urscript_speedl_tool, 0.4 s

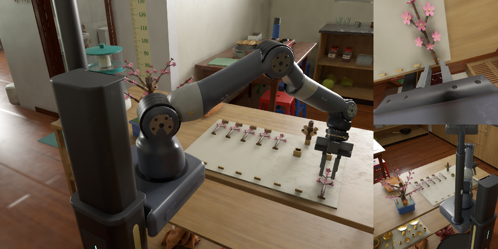R 460 611 823, -22 90 -37, 87 0 -50, 25. Base. Camera 1449, -1 44 90, 100 3 0

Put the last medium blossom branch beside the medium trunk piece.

speedl(in_tool([0.017, -0.001, 0.086, 0.00, 0.00, 0.00]), a=5)
rq_move(196)
set_base([0.000, 0.000, 0.000])
